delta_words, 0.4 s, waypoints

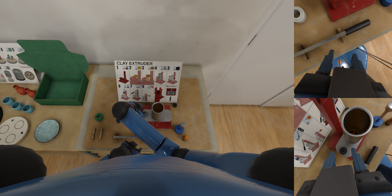R -23 750 321, 40 85 34, 64 1 -77, 46. L -63 835 141, 25 91 34, 81 0 -58, 50. Base. Camera 940, 0 88 48, 100 0 0

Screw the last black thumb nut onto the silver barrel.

R right 64 up 72 near 4 tipnear 1 ccw 22 tipleft 1 L right 4 up 10 away 19 cw 5 B500500500
